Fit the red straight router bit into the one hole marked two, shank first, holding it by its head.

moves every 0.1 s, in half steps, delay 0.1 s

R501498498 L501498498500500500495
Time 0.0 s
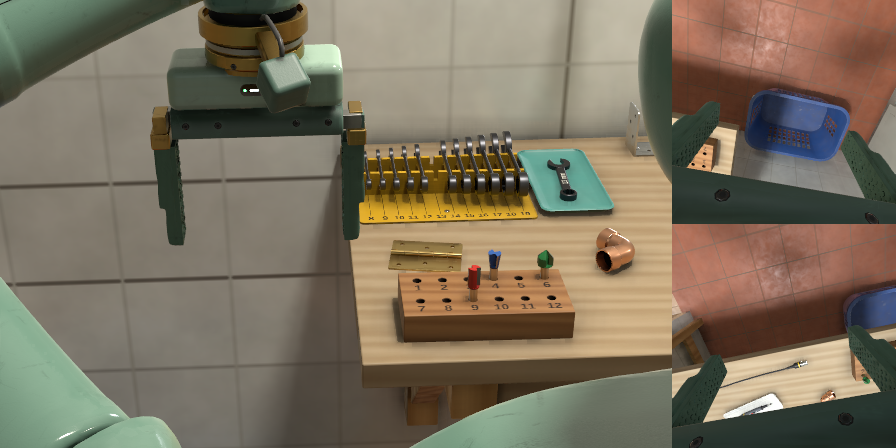C528 R586585431499600500400499496110e642548388 L485594423500600499400500496110e434556375

L504502505502500501500
L513506514504500500490
L527514527511500501500
L541522539516500499485
L552530552521500499500
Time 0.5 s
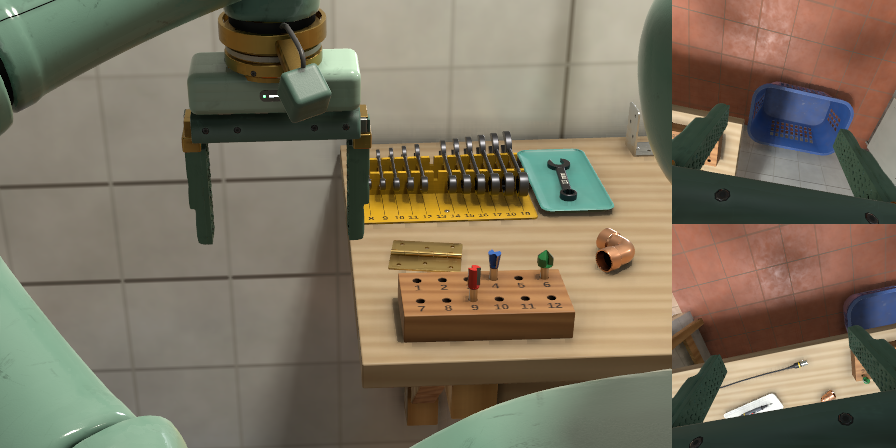C528 R586585431499600500400499496110e642548388 L488596427499600504400499496082e436557377

L562534563522500500485
L567536571525500499500
L569538571527500500485
L570538570529500501500
L570538570529502501484
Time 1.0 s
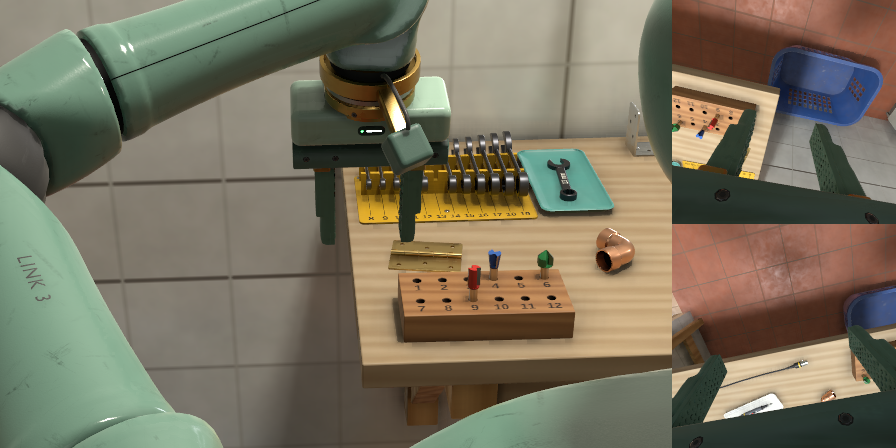C528 R586585431499600500400499496110e642548388 L505605445498597524400500495050e447564388

L569538571528502499500
R498500499 L569540571528500499496
L565540565527500500500
L558540557527500500500
R501498498 L550538548522502500500
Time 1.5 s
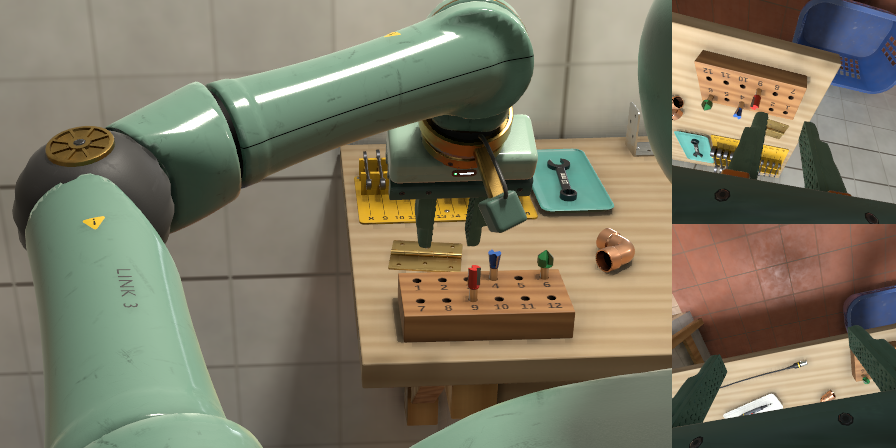C528 R586585431499600500400499496110e642548388 L522616463498589545400499496030e462574397

L538534540518502500500
L527528530516500499500
L521520520512500499500
L512512511507500499500
hold
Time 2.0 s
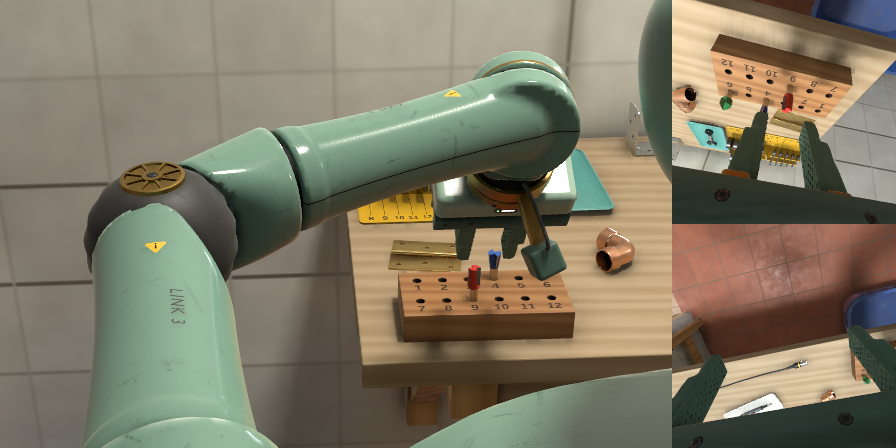C528 R586585431499600500400499496110e642548388 L530624471498583556400500496030e471581400

hold
hold
hold
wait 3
L495506502
L492516507
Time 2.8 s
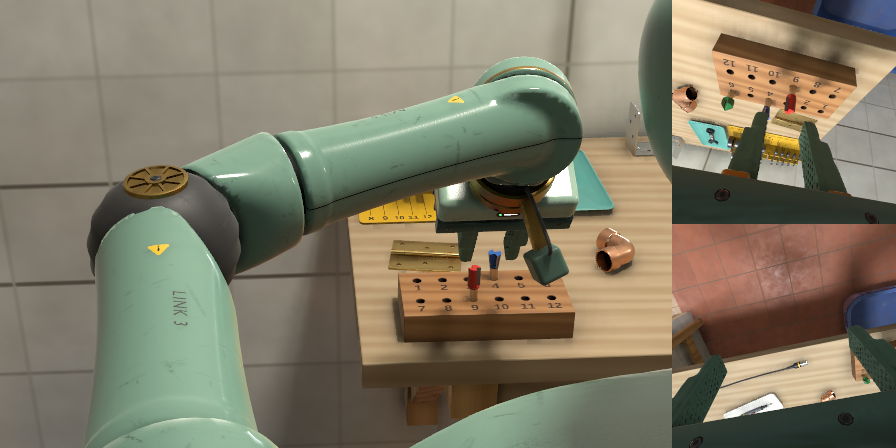C528 R586585431499600500400499496110e642548388 L531624472498582557400500496030e472582400

L491530513
L493536519
L493536521
L497532523
L500524518502500501500
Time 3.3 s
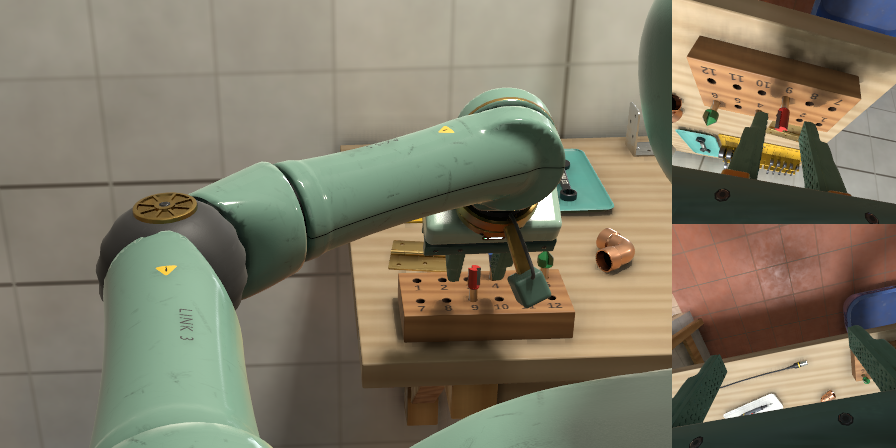C528 R586585431499600500400499496110e642548388 L528633476498582557400500496030e472586400

L501516512
L499506506
L497502501
hold
L501498498500500500470
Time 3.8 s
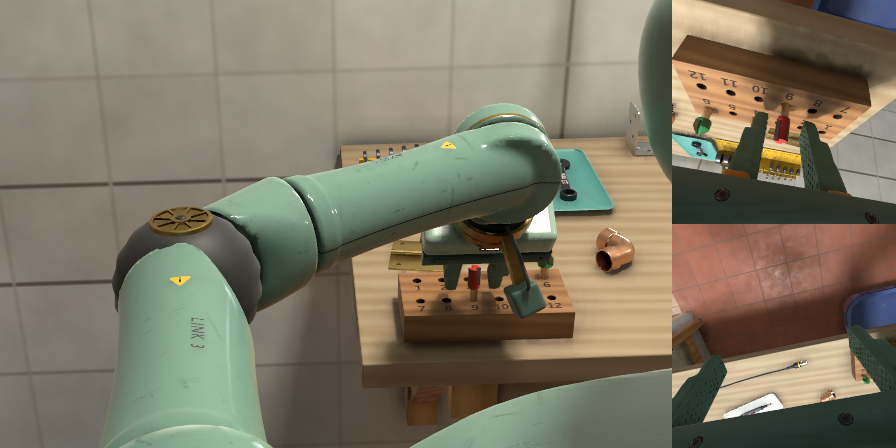C528 R586585431499600500400499496110e642548388 L528636479497582558400499496030e474589401

L501498498
hold
hold
hold
hold
L498490499
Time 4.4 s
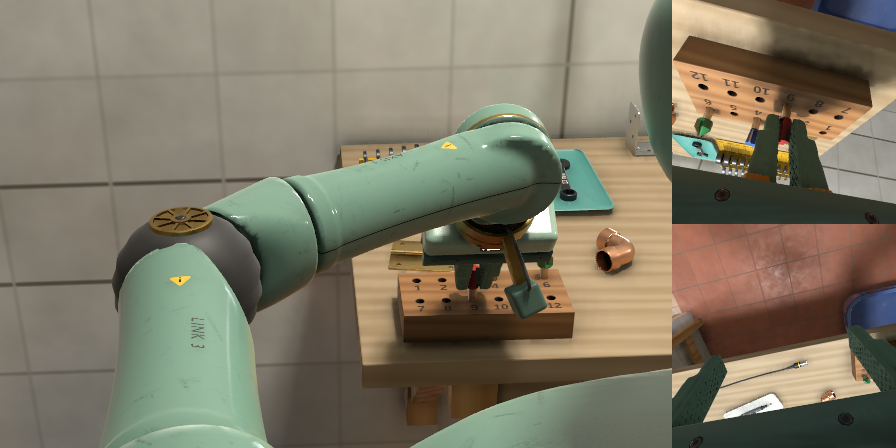C528 R586585431499600500400499496110e642548388 L528636479498582558400500496011e474589401

L498482499
L501470498
L500462500
L494460508
L486466518
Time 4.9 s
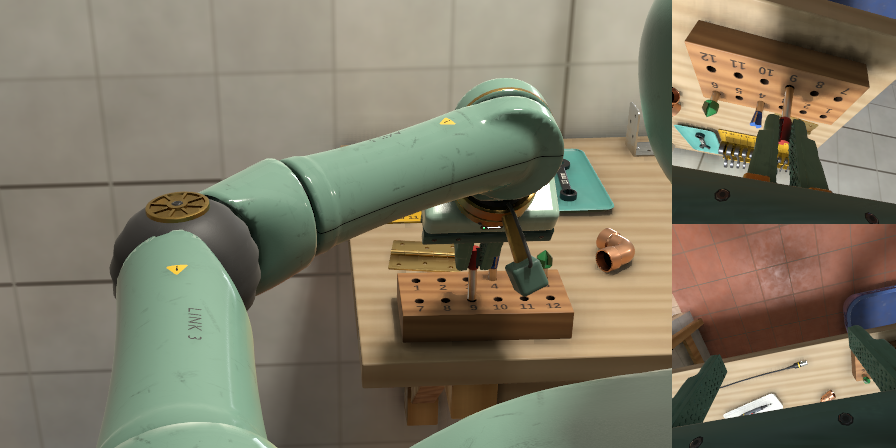C528 R586585431499600500400499496110e642548388 L528630479497582558400499496011e474586401

L480478526
L477490531
L479502532
L482510527
L488512514
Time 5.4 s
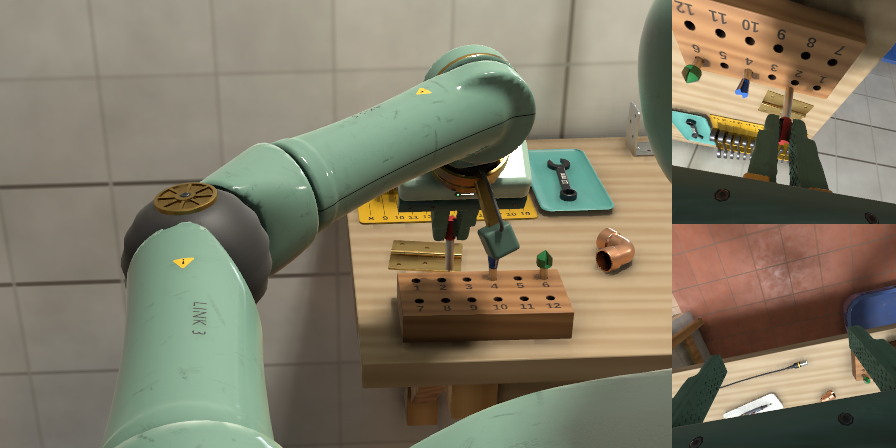C528 R586585431499600500400499496110e642548388 L523627487497582557400499496011e476585401

L495512506
L497508501
L500504500
hold
hold
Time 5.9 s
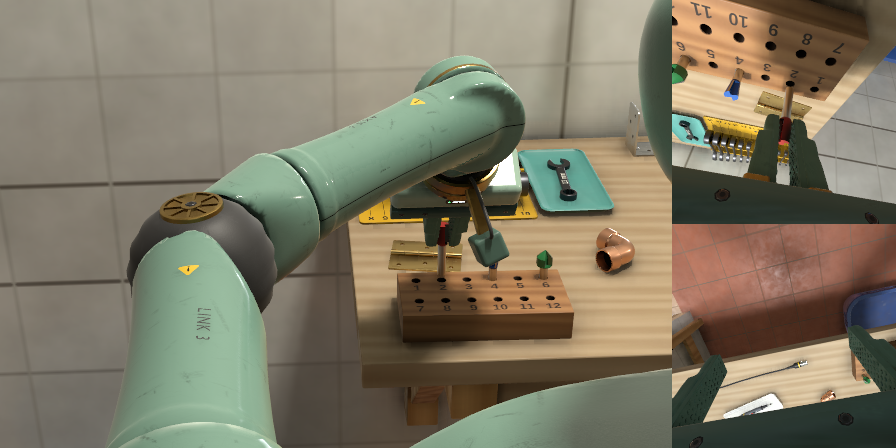C528 R586585431499600500400499496110e642548388 L522630488497582557400499496011e477587401

hold
L499500497
L499502497
L499506497
L501506498
L500506500
L500508500
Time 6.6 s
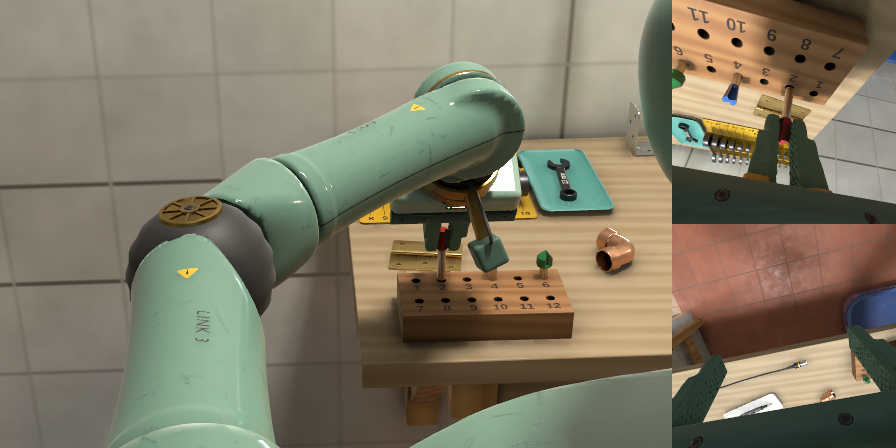C528 R586585431499600500400499496110e642548388 L522631488497582558400499496011e477587401

L499510497
L499512497
L498512499
L500510500
L500510500
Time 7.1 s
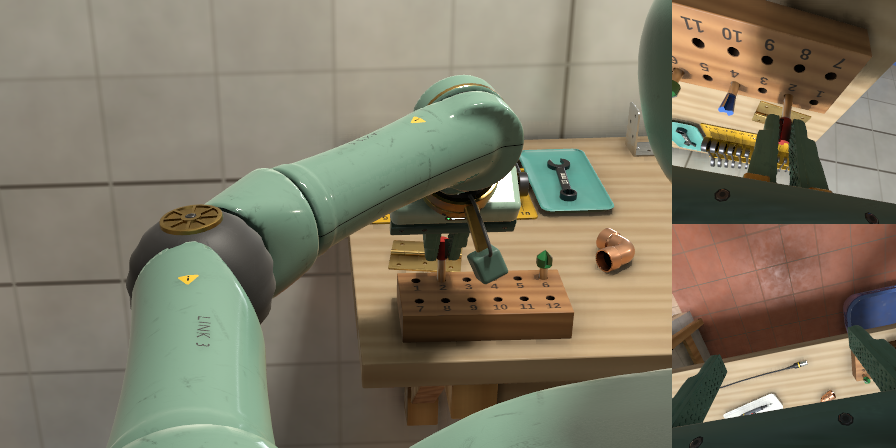C528 R586585431499600500400499496110e642548388 L522634488498582558400500496011e477589401

L499508497
L499506497
L499504497
hold
L500500500
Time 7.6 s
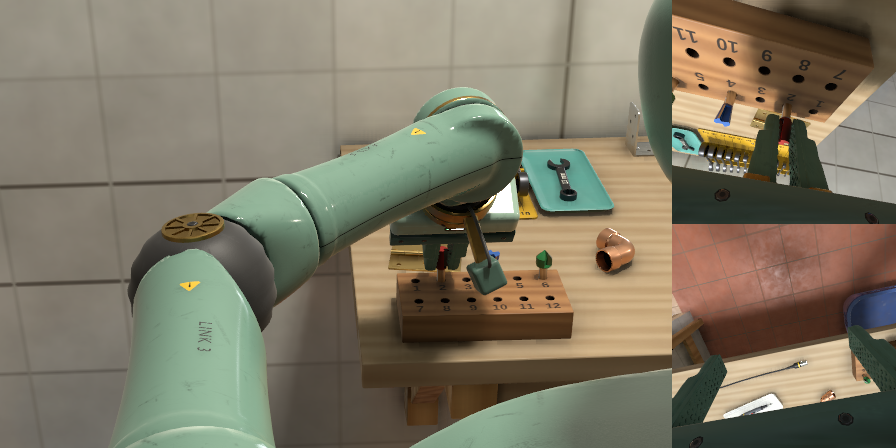C528 R586585431499600500400499496110e642548388 L522636488497582558400499496011e477590401

hold
hold
L501500498500500500519
hold
hold
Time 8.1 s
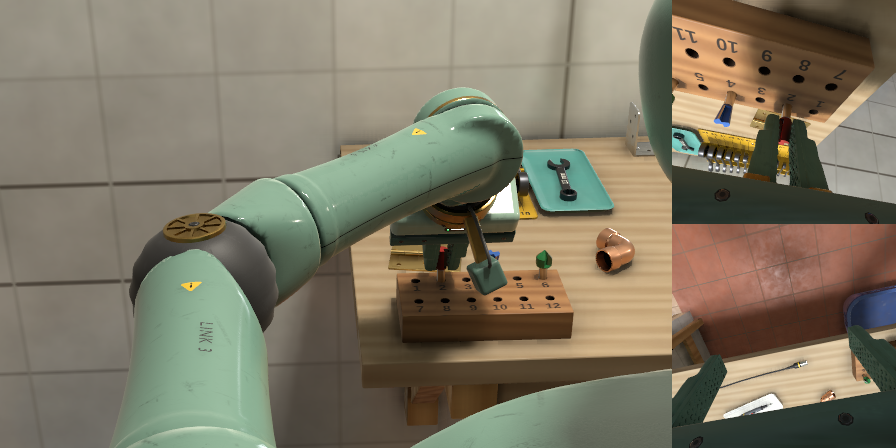C528 R586585431499600500400499496110e642548388 L522636488497582558400499496015e477590401

hold
L499492497
L499480493
L499462488
L502440479
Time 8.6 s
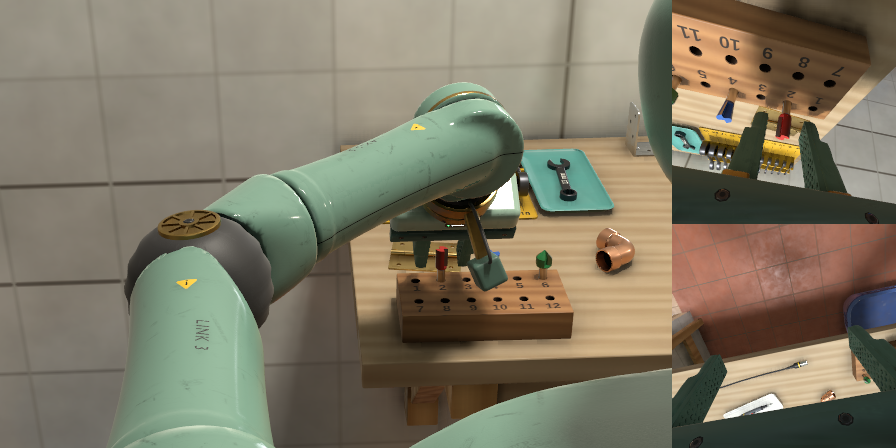C528 R586585431499600500400499496110e642548388 L522634487497582557400499496030e476590401

L502424470e477456497
L500420460e471452494
L501428458e474458493
L501444467e481468493
L500464478
